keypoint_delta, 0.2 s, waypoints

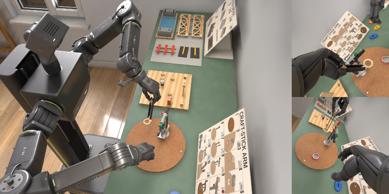R -52 817 375, 0 100 0, 71 0 70, 47, tips 13 10 104, 20 69 106, 5 69 105, -9 34 55, -18 33 50. L -11 780 631, 8 100 -2, -88 8 47, 10, tips 13 -28 104, 20 -50 105, 5 -50 105, -9 -35 47, -18 -35 43. Base. Camera 1014, -4 77 64, 100 5 0

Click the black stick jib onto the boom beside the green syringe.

R500499501497500496504500503t500500500i500500500r500500500l500500500 L512486431510499493492500501t501483494i499507497m500507496r500500500l500500500 B500499500
